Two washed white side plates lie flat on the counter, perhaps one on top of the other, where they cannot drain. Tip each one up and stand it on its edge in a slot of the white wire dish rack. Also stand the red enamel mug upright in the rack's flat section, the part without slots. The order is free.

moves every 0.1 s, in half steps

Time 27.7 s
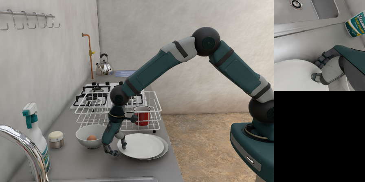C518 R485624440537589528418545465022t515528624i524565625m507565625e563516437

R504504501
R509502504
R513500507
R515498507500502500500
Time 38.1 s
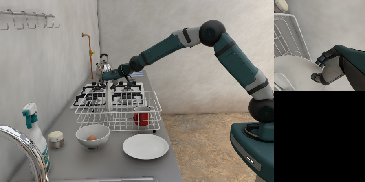C518 R464581524476579557403475495022t515528624i523565625m506566625e576510460

hold
hold
R502490490
R507482479498498500500
R512478462497496493500
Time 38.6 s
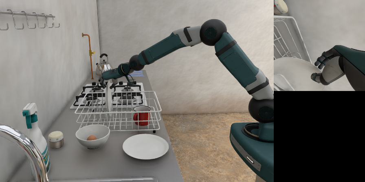C518 R464579522476579556403475494022t515528624i523565625m506566625e577509459

R516480446496492489500
R521490431495490483500
R525502419493488476500
R526512414492486472500
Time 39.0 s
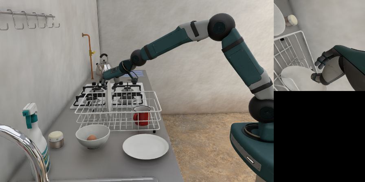C518 R469577508482583552402486488022t515528624i523565625m506566625e582504453

R526518414490486469500
R526522416490486469500
R524526417491484467500
R524528417493484468500
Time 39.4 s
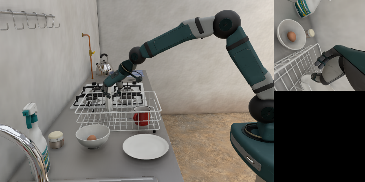C518 R475582490495589545403507477022t515528624i523565625m506566625e583502448

R524528417493484468500
R524528417492484470500
R523530419494482470500
R523532419494482468500
